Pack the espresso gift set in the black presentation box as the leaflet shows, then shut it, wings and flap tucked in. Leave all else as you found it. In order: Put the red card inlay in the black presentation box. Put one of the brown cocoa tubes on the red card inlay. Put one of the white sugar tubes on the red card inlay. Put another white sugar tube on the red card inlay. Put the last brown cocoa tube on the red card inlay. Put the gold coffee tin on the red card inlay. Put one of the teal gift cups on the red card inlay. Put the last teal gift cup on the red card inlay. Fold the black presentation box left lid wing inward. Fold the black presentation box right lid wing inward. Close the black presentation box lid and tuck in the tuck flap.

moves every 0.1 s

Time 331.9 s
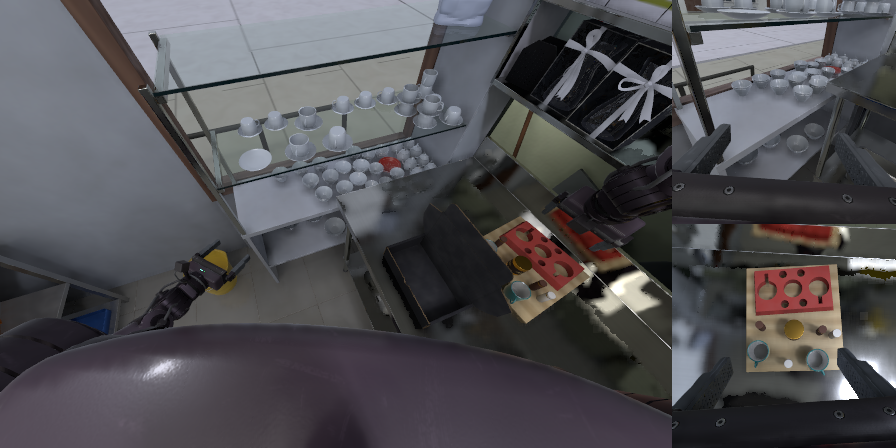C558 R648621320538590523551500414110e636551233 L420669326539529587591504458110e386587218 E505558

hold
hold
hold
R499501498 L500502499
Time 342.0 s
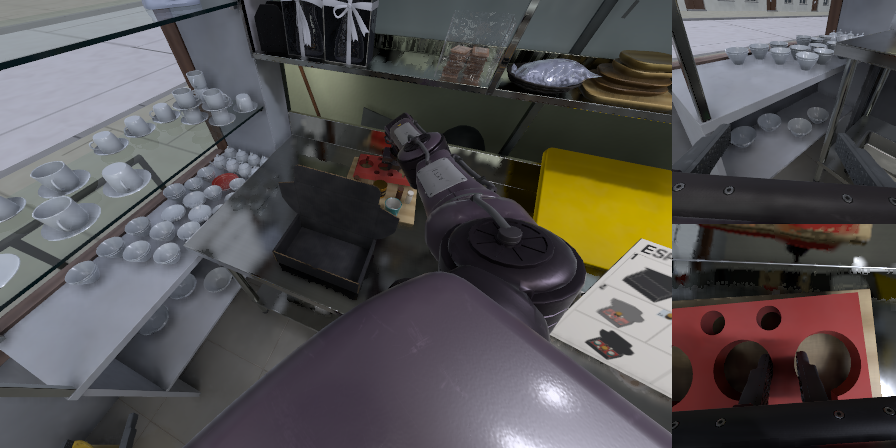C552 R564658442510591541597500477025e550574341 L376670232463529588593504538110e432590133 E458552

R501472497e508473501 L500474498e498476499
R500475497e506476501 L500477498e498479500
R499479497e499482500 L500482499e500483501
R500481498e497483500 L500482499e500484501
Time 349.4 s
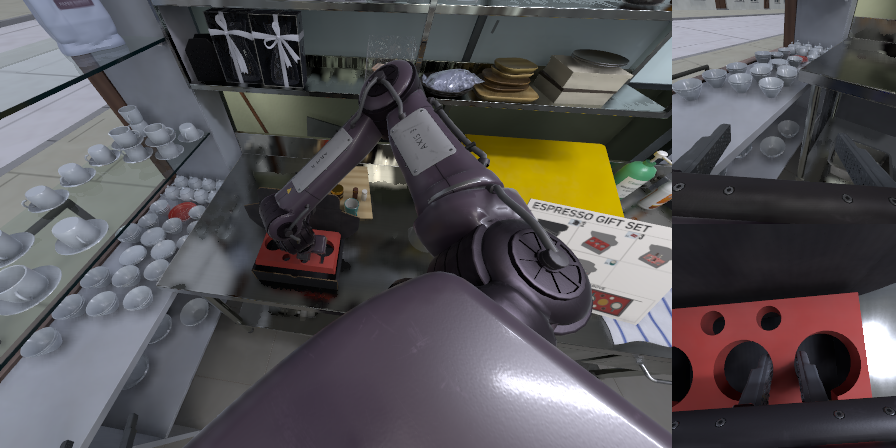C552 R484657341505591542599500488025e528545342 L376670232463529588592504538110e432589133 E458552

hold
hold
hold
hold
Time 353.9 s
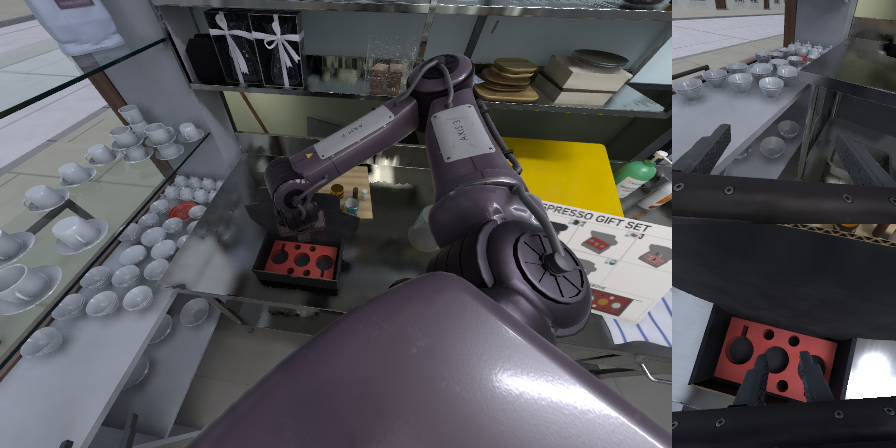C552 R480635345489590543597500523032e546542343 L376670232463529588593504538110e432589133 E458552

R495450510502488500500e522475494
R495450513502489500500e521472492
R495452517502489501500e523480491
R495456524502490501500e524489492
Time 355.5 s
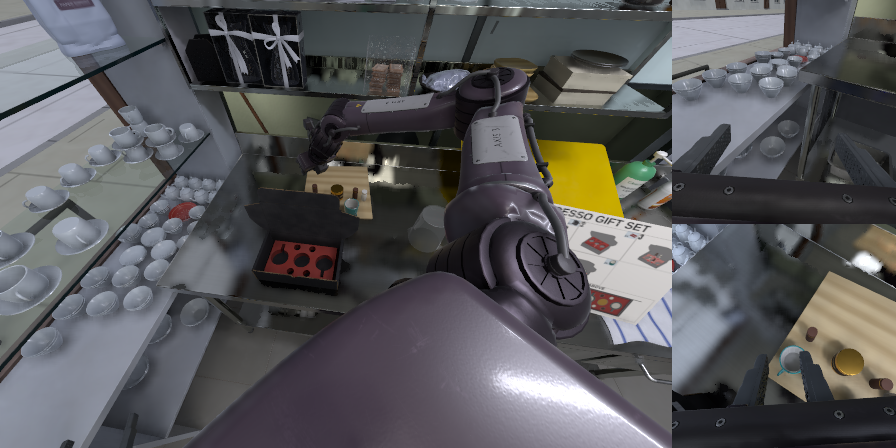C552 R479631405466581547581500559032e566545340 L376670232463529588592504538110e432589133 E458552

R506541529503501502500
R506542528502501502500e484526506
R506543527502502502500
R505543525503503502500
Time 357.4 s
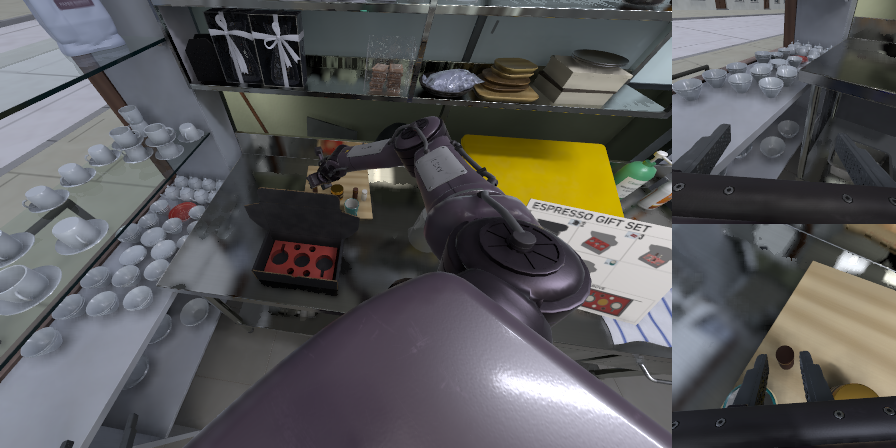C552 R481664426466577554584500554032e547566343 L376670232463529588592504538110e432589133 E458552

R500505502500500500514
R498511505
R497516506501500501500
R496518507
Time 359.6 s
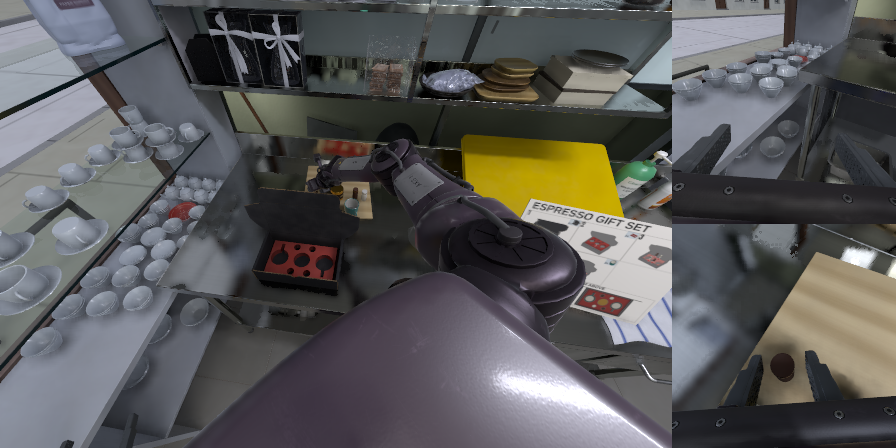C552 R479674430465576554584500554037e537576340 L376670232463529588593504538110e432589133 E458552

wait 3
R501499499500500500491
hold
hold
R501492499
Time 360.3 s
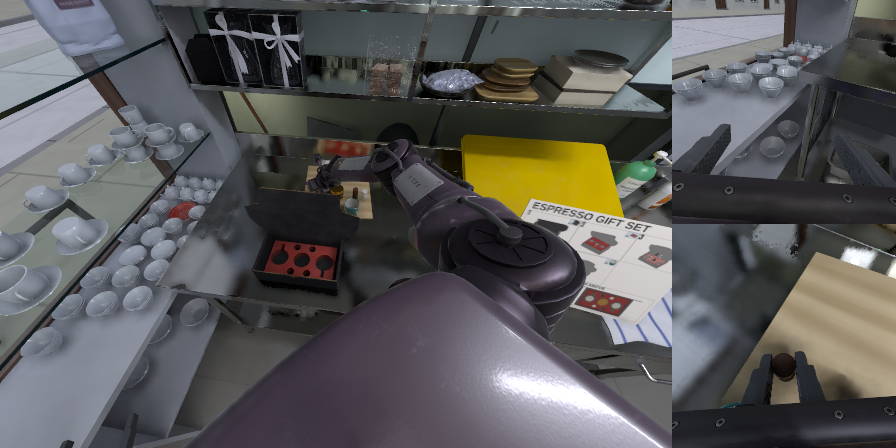C552 R479673430465577554584500554022e537576340 L376670232463529588593504538110e432589133 E458552

R501483498
R500469497500498500500
R498459493500495500500
R495453487500491500500
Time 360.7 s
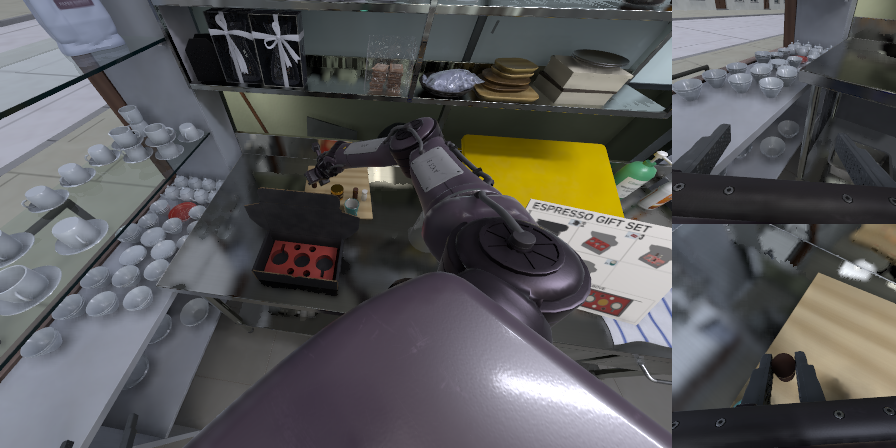C552 R478659428462576553581500558022e545567343 L376670232463529588593504538110e432589133 E458552

R493451482500488500500e524468503
R492452479500488500500e522468500
R490453476499489500500e521475497
R490453474499490500500e520479496
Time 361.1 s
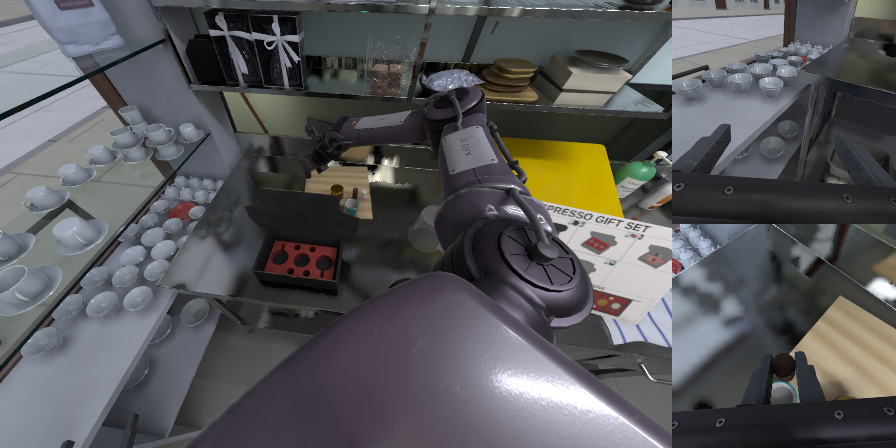C552 R474638419454576545570500571022e557553343 L376671232463529588593504538110e432589133 E458552

R490454473500490500500e519481495
R490455471500491500500e518483494
R491457469499493500500e515484494
R491458467499494500500
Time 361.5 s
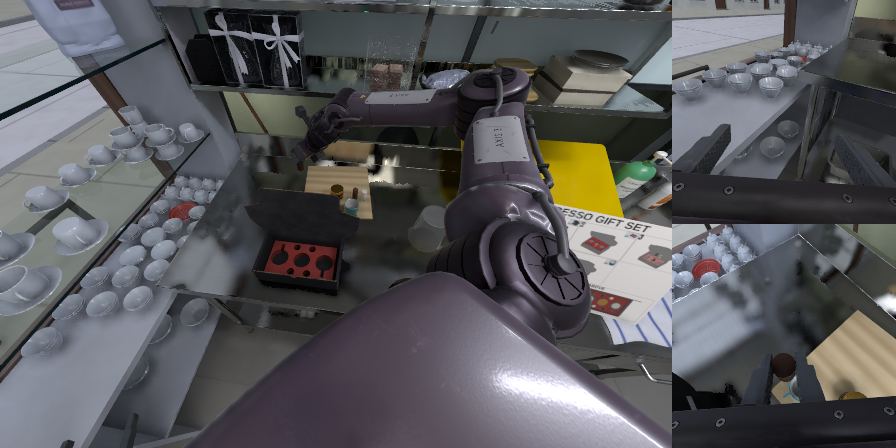C552 R470619406449576539561500579022e566545340 L376671232463529588593504538110e432589133 E458552

R490460465500496500500
R490462463500498500500
R490465461
R491469459
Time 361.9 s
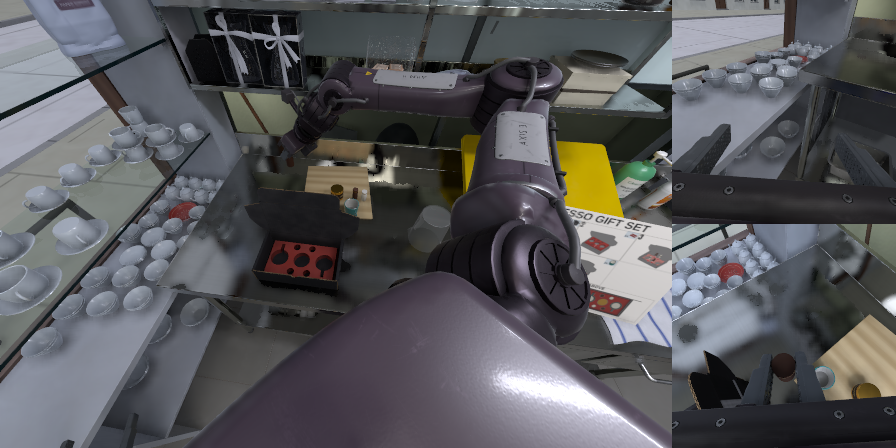C552 R465603389447576538559500581022e572542338 L376670232463529588593504538110e432589133 E458552

R491473456500502500500
R491481453500504500500
R492489451499505499500e491487501
R493501451499506500500
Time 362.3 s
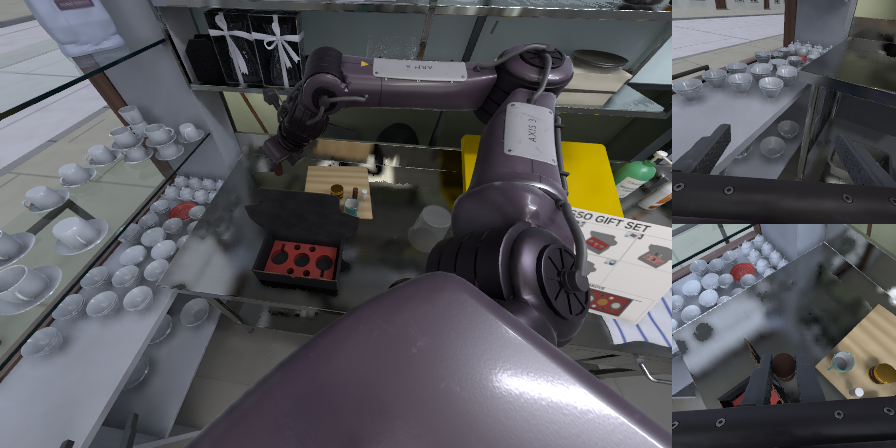C552 R462596368450576541564500577022e571538337 L376670232463529588593504538110e432589133 E458552

R495513453500508500500
R497526459500509500500
R500536467500510500500
R502544477500511500500e465502509
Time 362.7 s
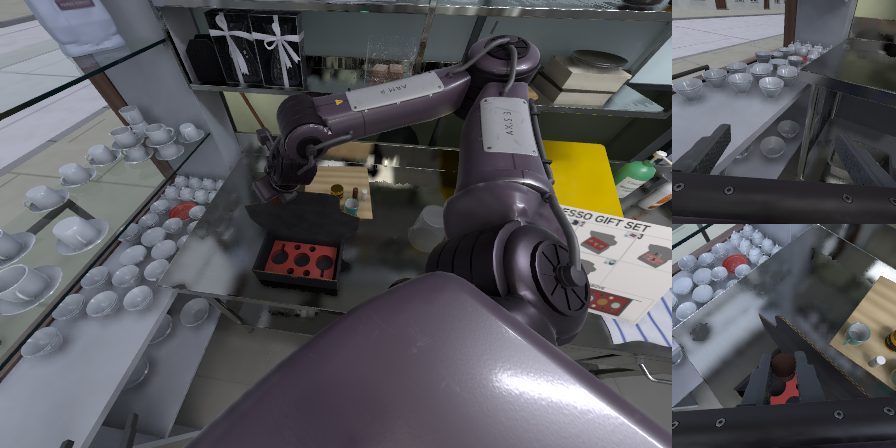C552 R461609352457576548574500567022e561536340 L376670232463529588592504538110e432589133 E458552

R504548485500512500500e463506509
R506550492500513500500e462512508
R508551497500514500500
R509551502500514500500
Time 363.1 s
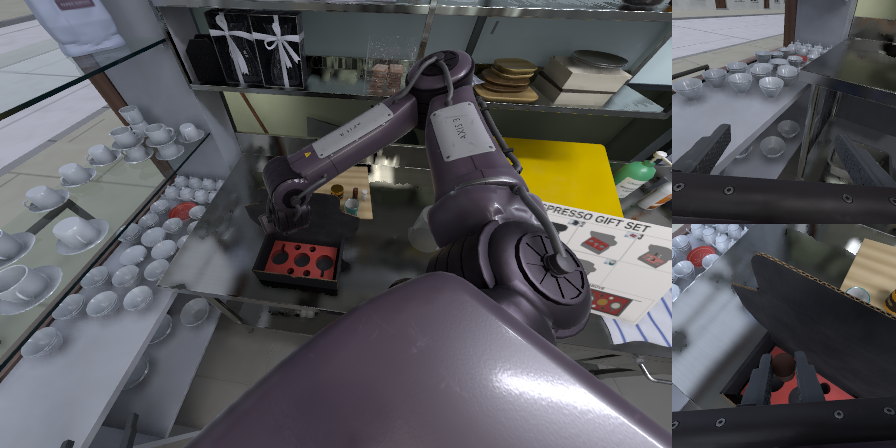C552 R463632349468577556587500550022e545541343 L376671232463529588592504538110e432589133 E458552

R509550507500515500500
R509549511500515500500
R510549513500514500500e476527499
R509545513500513501500e480525497
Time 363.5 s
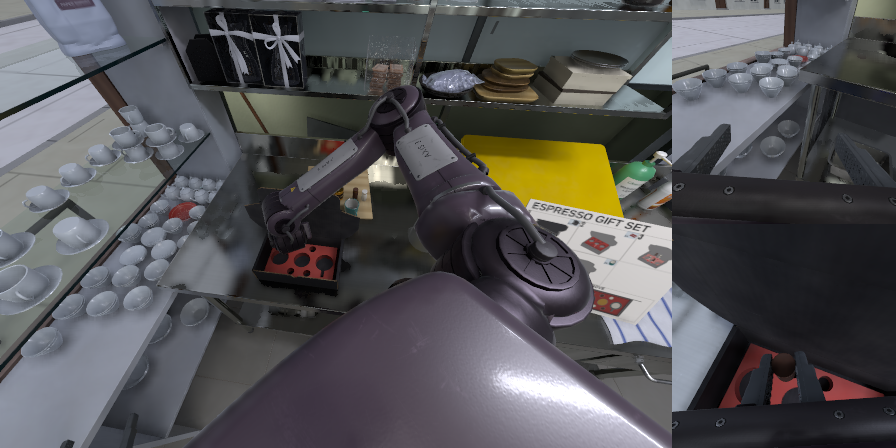C552 R467655354481576562596500529022e533554343 L376671232463529588592504538110e432589133 E458552

R507540511500510501500e485523498
R505530506499505500500e489516496
R503518502e495509498
R502508500500500500500
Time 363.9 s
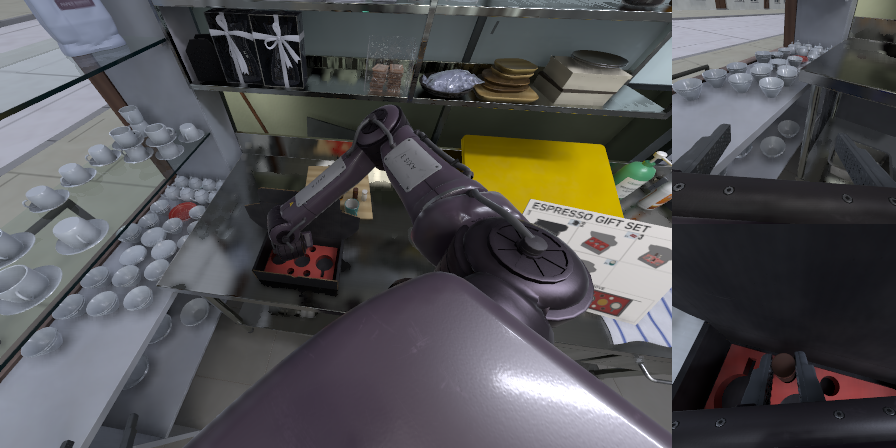C552 R468666357486577562597500522022e528561342 L376671232463529588592504538110e432589133 E458552

R502502499
hold
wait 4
R502500501
hold
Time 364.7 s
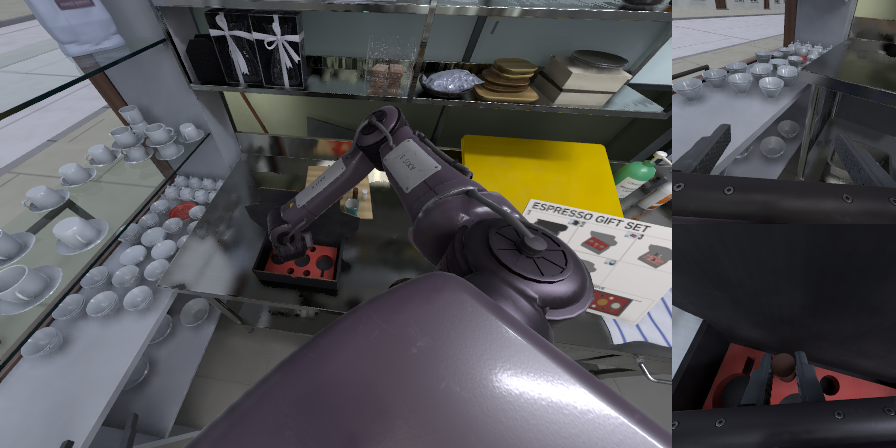C552 R468667357486577563597500522022e528561342 L376671232463529588593504538110e432589133 E458552

hold
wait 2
R501500499
R501502500
R501504500500500501500
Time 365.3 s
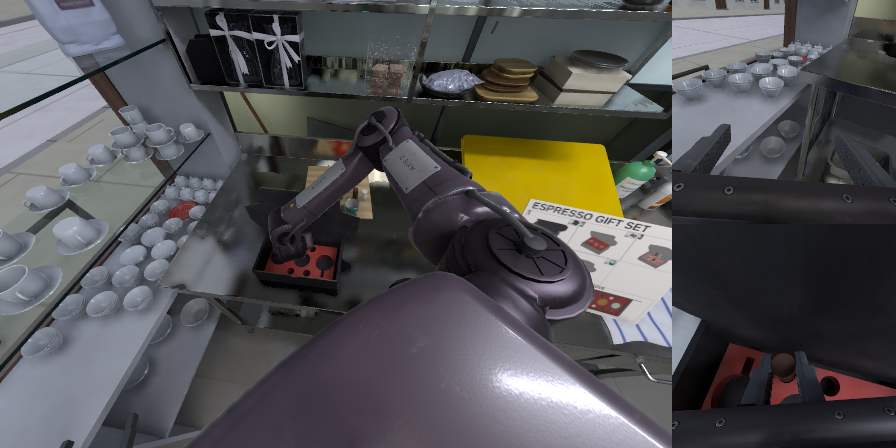C552 R468668357486577563597500522022e528562342 L376671232463529588593504538110e432589133 E458552

R501505500e503506500
R501505500e504508500
R502505500e503508499
R501505499e501507499
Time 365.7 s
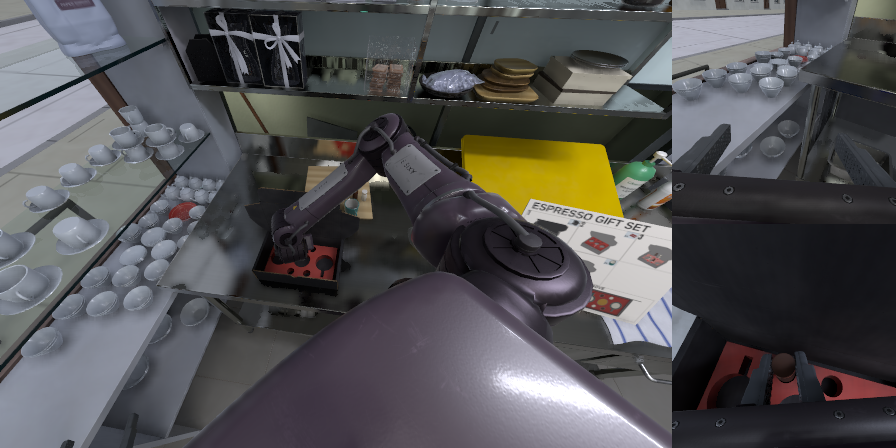C552 R468670357485577563597500522022e529565342 L376671232463529588593504538110e432589133 E458552

R501505499
R501504500
R501504500
R501505499
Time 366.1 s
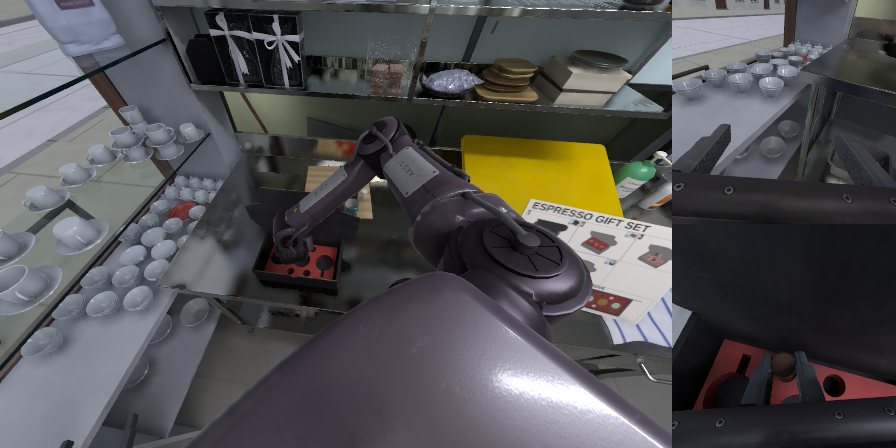C552 R468672357485577563597500522022e529566342 L376670232463529588593504538110e432589133 E458552

R501505499
R501505500
R502505500
R502503500
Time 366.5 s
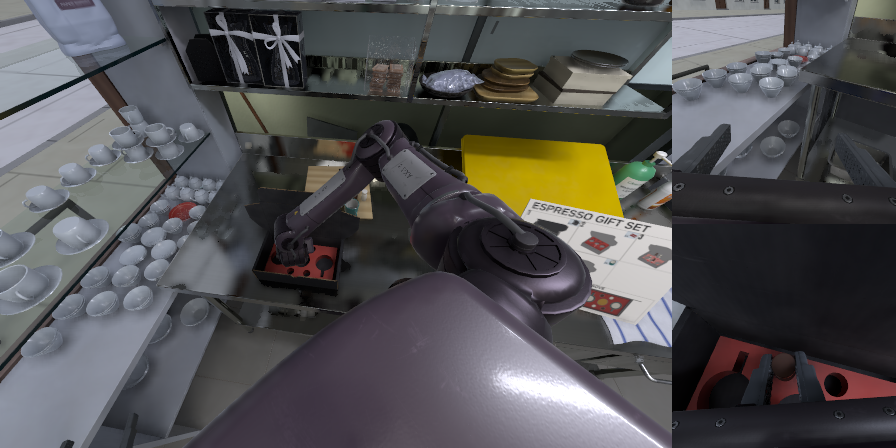C552 R468675357485577563597500522022e528567341 L376670232463529588593504538110e432589133 E458552

hold
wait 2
R501499500500500500510
R501499500500501500508
hold
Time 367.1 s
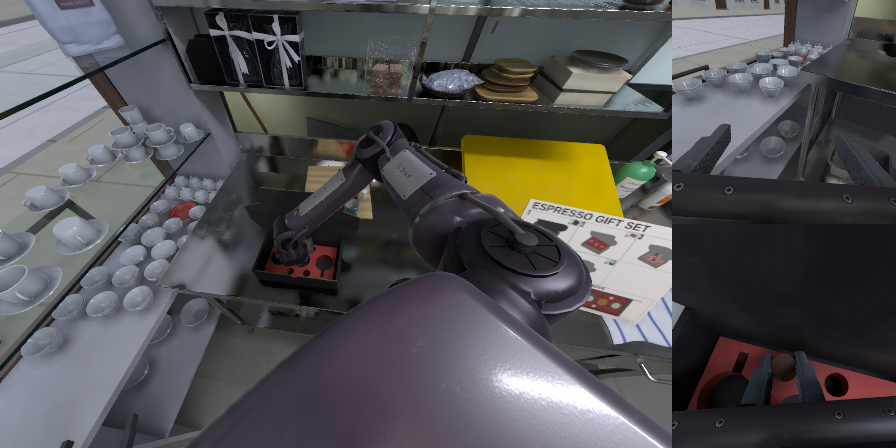C552 R468675357486577563598500522022e528568341 L376670232463529588593504538110e432589133 E458552

hold
hold
hold
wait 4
R501497500
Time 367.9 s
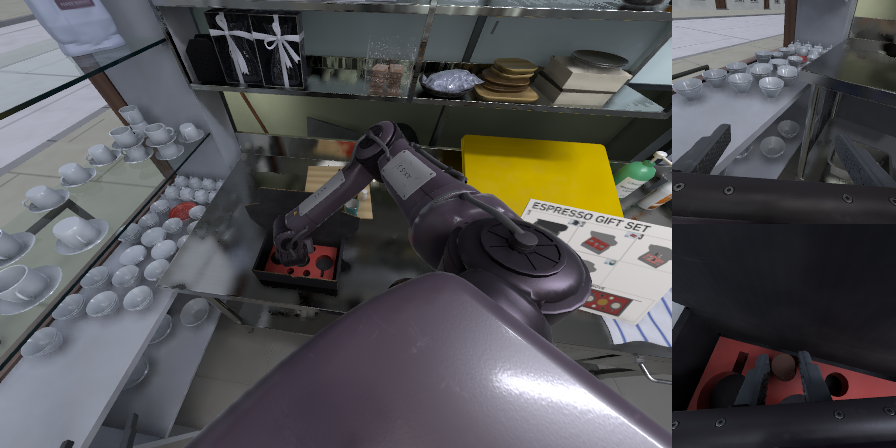C552 R468675357486577563598500522030e528568341 L376670232463529588593504538110e432589133 E458552

R501492500
R501484499500499500500
R499471497500496500500
R496460494501494500500
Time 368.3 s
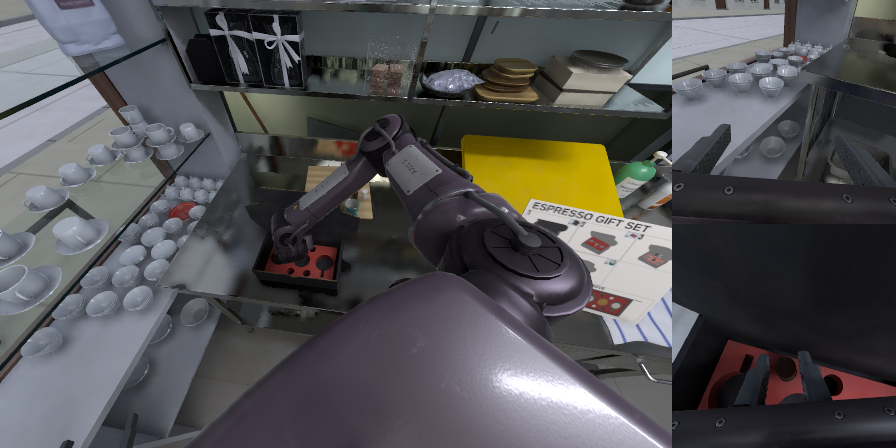C552 R467667356484577562597500525030e531564342 L376671232463529588593504538110e432589133 E458552

R492452491502491501500e511475504
R490450489502489501500e511473503
R490449490502489501500e512473503
R491448492502490501500e513474501
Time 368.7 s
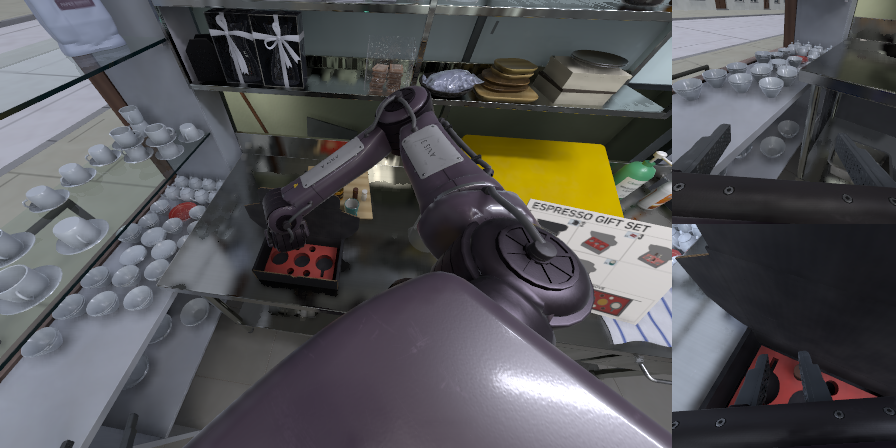C552 R463645352473575561592501539030e537552344 L376671232463529588593504538110e432589133 E458552

R493447495502490500500e517475499
R496448498501491500500e521476498
R500448502501492501500e525478497
R504448506502493501500e530481495
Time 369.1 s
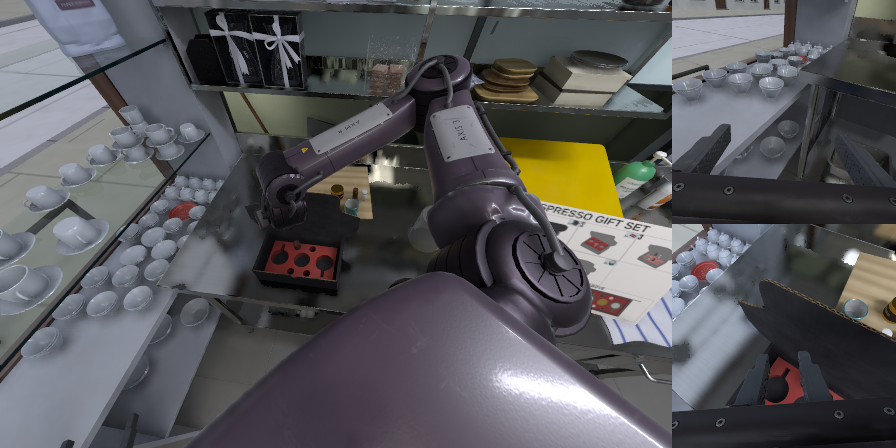C552 R461622351464573558585500552030e547541343 L376671232463529588593504538110e432589133 E458552

R511451513502494501500
R519457520501495501500
R527468527501496501500
R533481533501497501500
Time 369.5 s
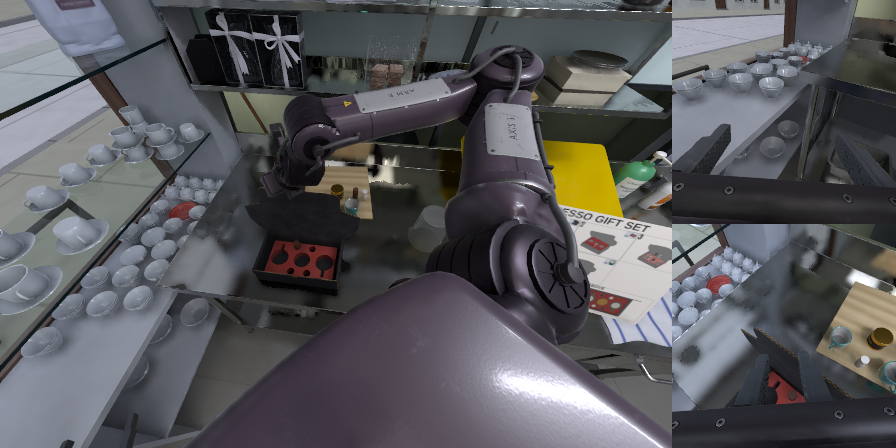C552 R468603360458571557581500559030e568540339 L376671232463529588593504538110e432589133 E458552

R536494535501497501500
R538504535501498501500
R538512534501498501500
R537517532
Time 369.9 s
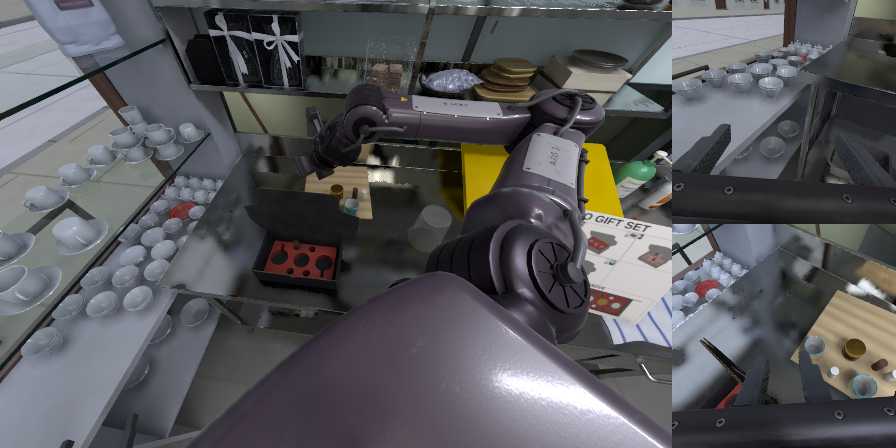C552 R483604375455570556579501562030e589550329 L376670232463529588593504538110e431589133 E458552

R537522530501498500500
R536524529
R535527528501498500500
R534529526
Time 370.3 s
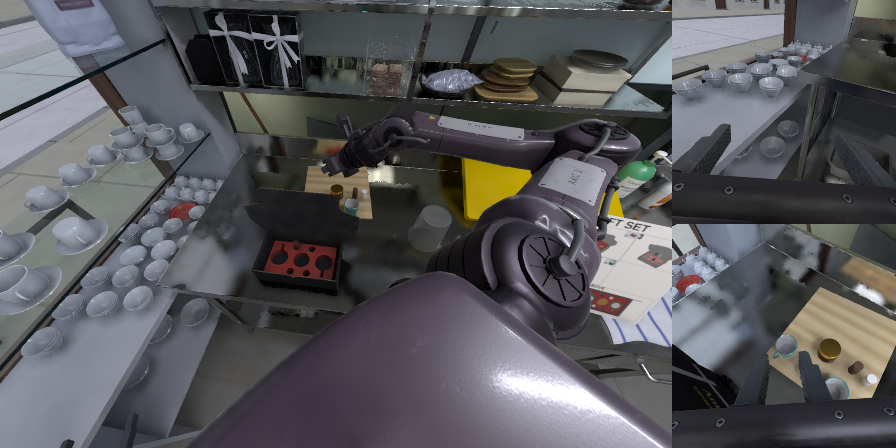C552 R499615389454570555577500564030e599556320 L375670232463529588593504538110e431589133 E458552

R533530525500498501500e508506489
R532531524500497501500e505506493
R532532523500497500500
R532534522500496499500
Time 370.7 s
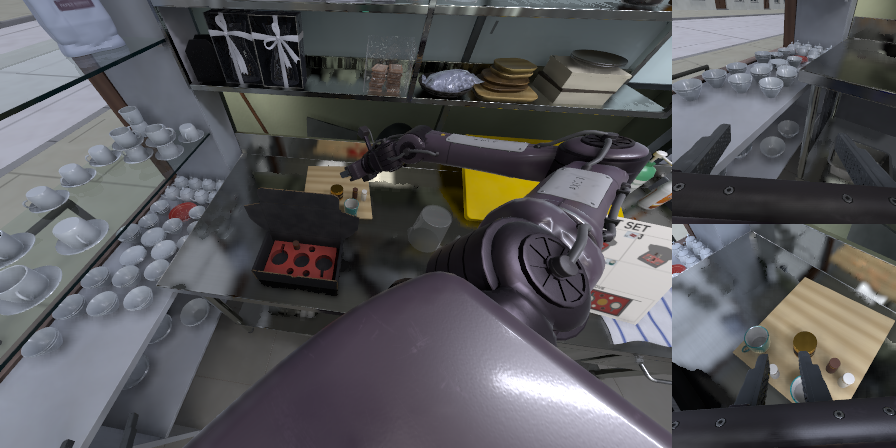C552 R513630401451570553574501567030e601558317 L375670232463529588593504538110e431589133 E458552

R531535521500495499500
R530536521500495500500
R529537520500495500500
R528537519500494499500
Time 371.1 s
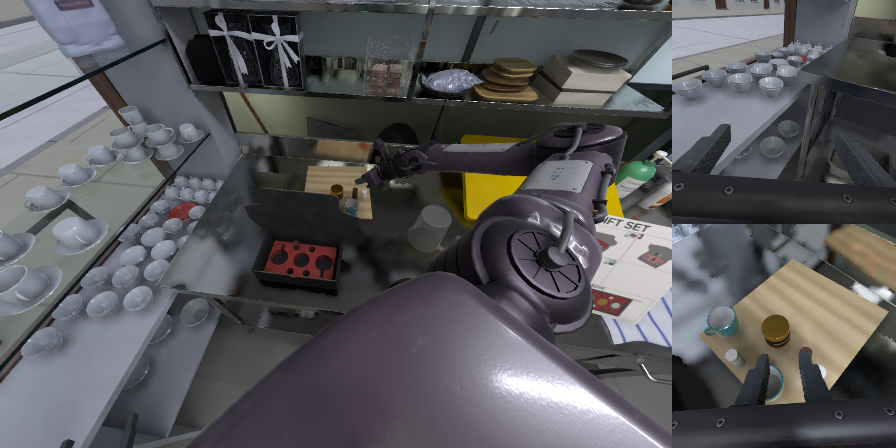C552 R526646411448570549569500573030e596557322 L375670232463529588593504538110e431589133 E458552

R525536517500493499500e476507521 Le500500500
R522535515500494500500
R516532510499495500500
R505519505
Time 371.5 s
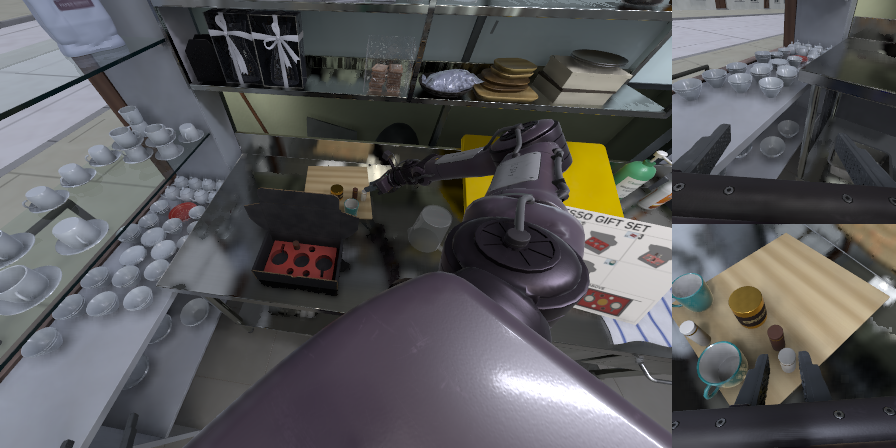C552 R536662418444571543561501579030e586561330 L375670232463529588592504538110e431589133 E458552

R501506502
R501501498501500500500
hold
hold
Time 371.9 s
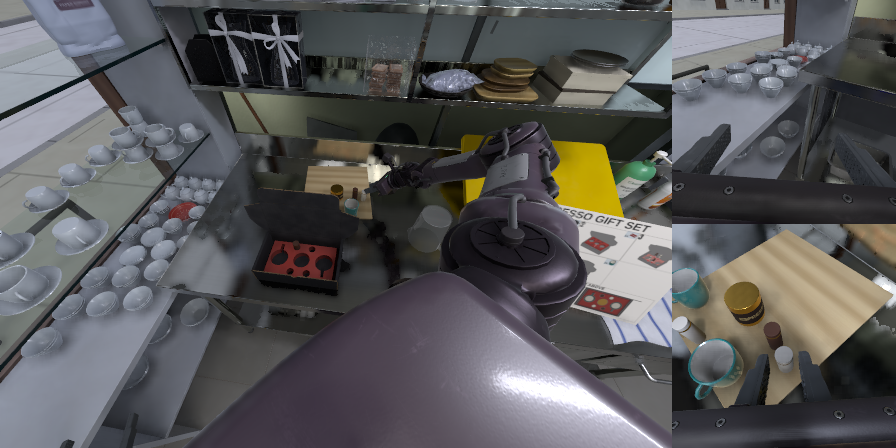C552 R536664419444571543561500579030e584563332 L376670232463529588592504538110e431589133 E458552

hold
hold
R499498500
R498498499
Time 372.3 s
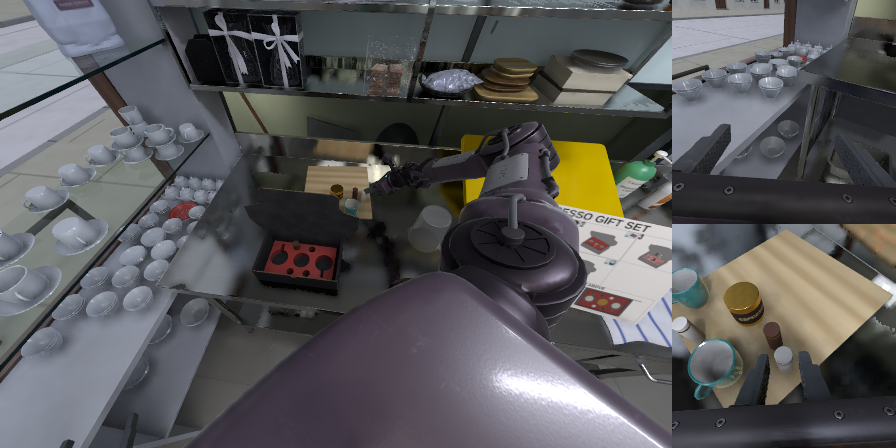C552 R536664419444571543561500579030e584563331 L375670232463529588593504538110e431589133 E458552

hold
hold
hold
R500500499500500500516
R498505501
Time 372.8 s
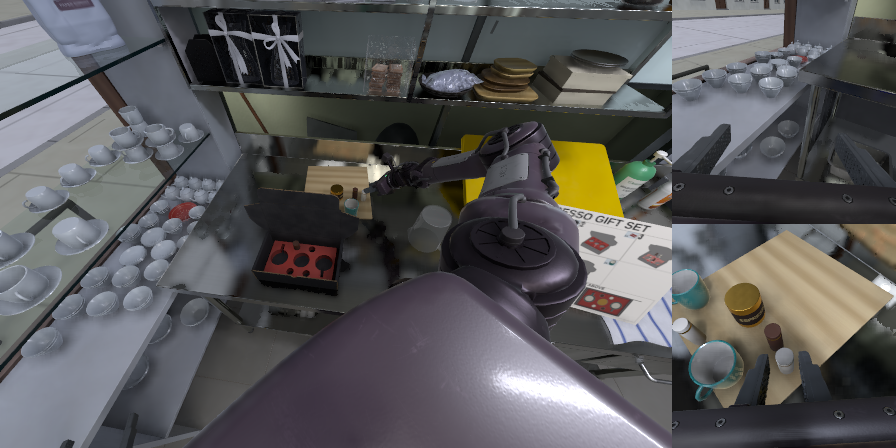C552 R535664419444571543561500579030e584563332 L375670232463529588592504538110e431589133 E458552

R495511503
R493515504
R493518505
R494516504
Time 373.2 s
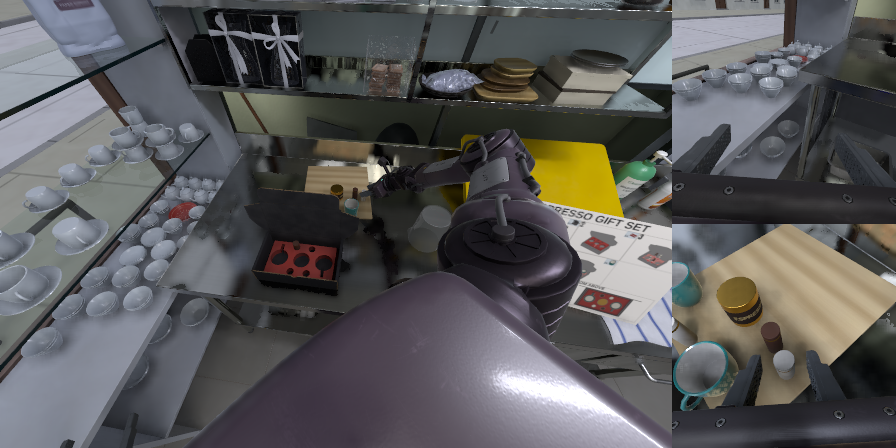C552 R532671421444571543561501579046e577569334 L376670232463529588592504538110e431589133 E458552

R496511502
R498505500
hold
hold
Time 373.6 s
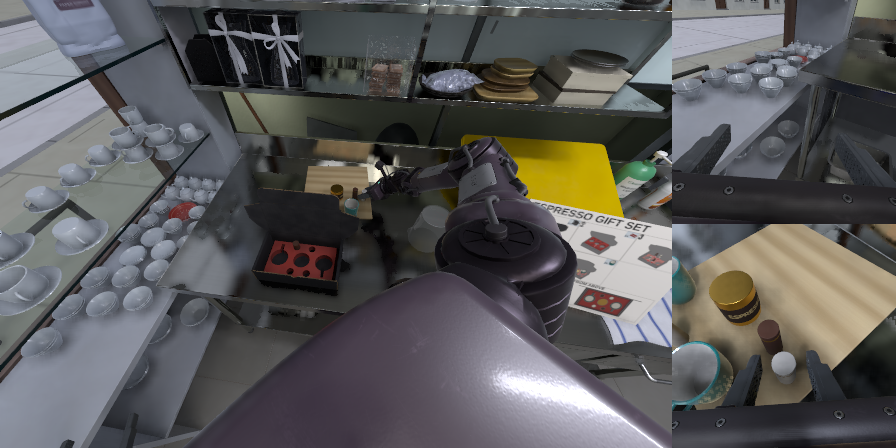C552 R531674422444571543561500579046e574572335 L376670232463529588592504538110e431589133 E458552

hold
hold
R500499499500500499470
hold
hold
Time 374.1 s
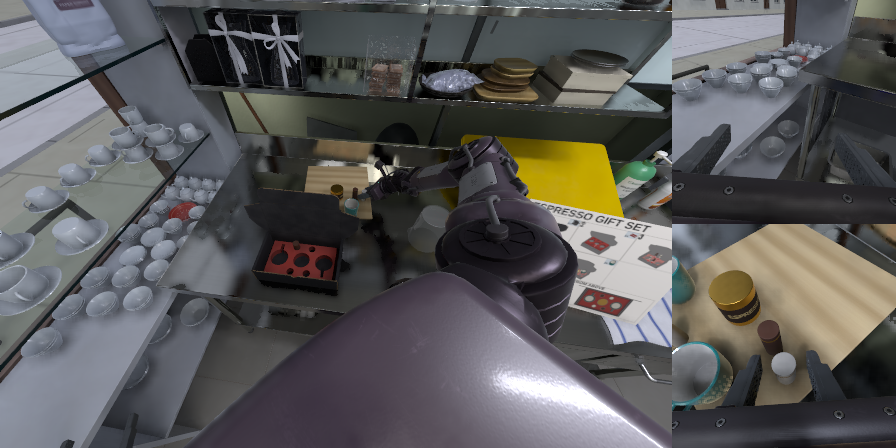C552 R531674422444571543561500579041e574571335 L376670232463529588593504538110e431589133 E458552

hold
hold
hold
hold
R500499499500500500492
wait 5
R501499498
hold
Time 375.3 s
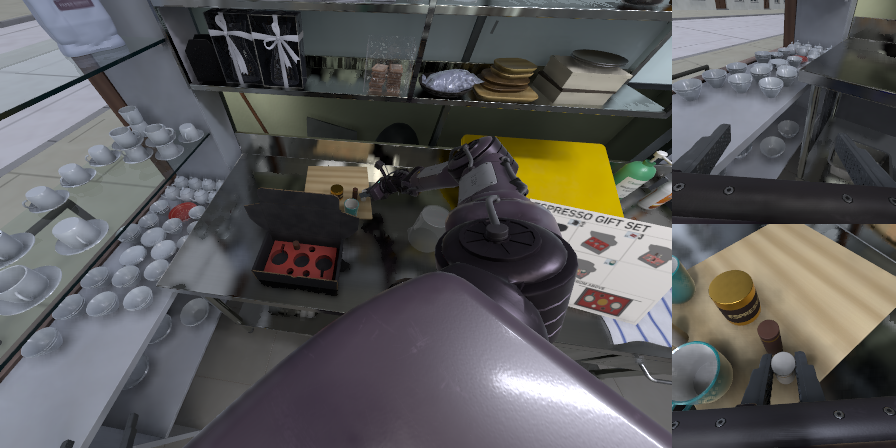C552 R531674422444571543561500579022e574571335 L376670232463529588592504538110e431589133 E458552

hold
R500497499
R500491499
R500482499
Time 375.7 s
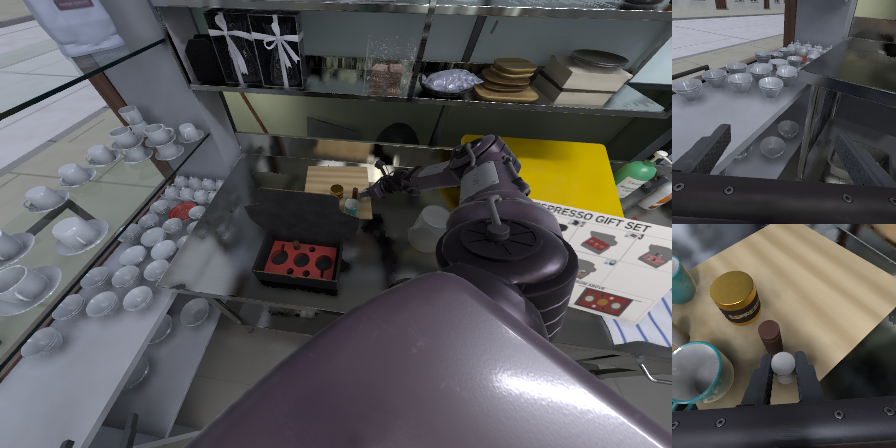C552 R531673422444571543561500579022e575570335 L376670232463529588592504538110e431589133 E458552

R498469497
R495457495500501501500
R490451490500502500500
R484450486500502500500
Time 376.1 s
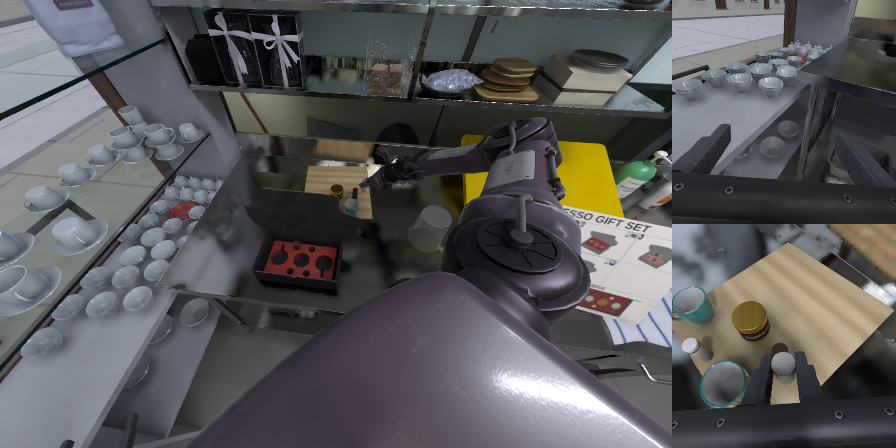C552 R529656420445571544563500578022e586559330 L376670232463529588593504538110e431589133 E458552

R480451483
R478453482500501500500
R477455481
R475456479500501500500
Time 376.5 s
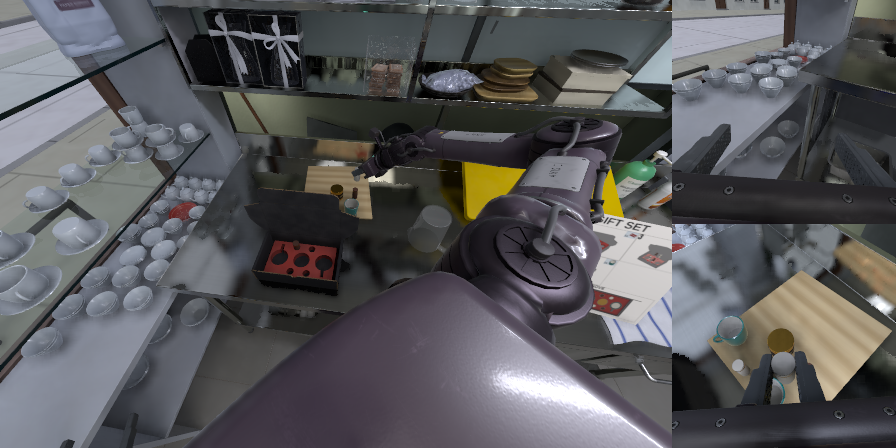C552 R520635412446571545564500577022e596556322 L375670232463529588593504538110e431589133 E458552

R474458477
R473459476
R471461474
R470464473
